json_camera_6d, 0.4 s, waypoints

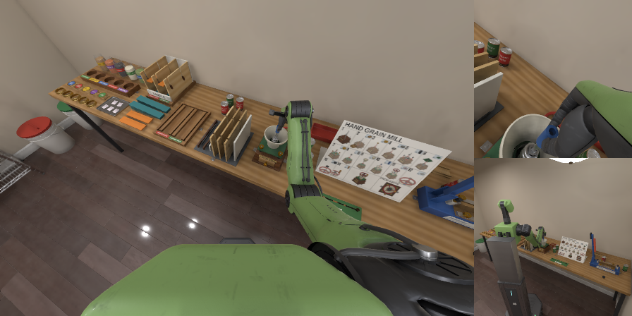R 201 -147 747, -9 51 86, 27 -82 51, 5, tips 15 33 124, 16 62 125, 7 45 63, -10 43 56. Base. Head 0 58. Camera 803, 0 -53 -85
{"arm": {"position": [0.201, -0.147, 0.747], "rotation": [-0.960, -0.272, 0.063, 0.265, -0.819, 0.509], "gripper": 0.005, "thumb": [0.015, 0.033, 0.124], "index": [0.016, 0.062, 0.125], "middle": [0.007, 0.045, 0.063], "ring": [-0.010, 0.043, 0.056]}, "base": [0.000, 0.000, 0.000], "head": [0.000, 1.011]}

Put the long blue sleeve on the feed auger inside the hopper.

{"arm": {"position": [0.200, -0.131, 0.773], "rotation": [-0.902, -0.429, 0.041, 0.392, -0.779, 0.490], "gripper": 0.000, "thumb": [0.017, 0.043, 0.122], "index": [0.017, 0.051, 0.122], "middle": [0.007, 0.045, 0.063], "ring": [-0.010, 0.044, 0.056]}, "base": [0.000, 0.000, 0.000], "head": [0.000, 1.011]}
